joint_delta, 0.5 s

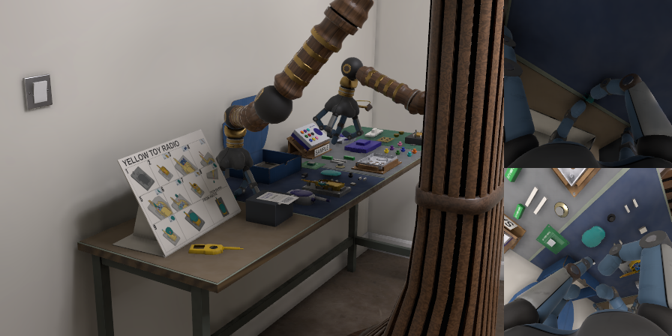R joints -32 -14 43 120 15 -98 -101, 489 -342 139, 20 7 -98, -9 99 5, 14, tips 0 0 179, 35 0 132, 0 34 132, -34 0 132. L joints 26 37 -80 68 33 -81 125, 658 94 6, 1 8 -100, -14 -99 -8, 21, tips 0 20 163, 146 0 157, 0 -20 163, -137 0 165. Torso joints 564. Base. Camera -669 1949 783, 53 -80 -28, -83 -56 -1

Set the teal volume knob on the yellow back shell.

R500500500500499500500501t500500499i500500500m500500501r500500500 L452514487480455462547501t500500500i500500500m500499501r493500494 B500500500
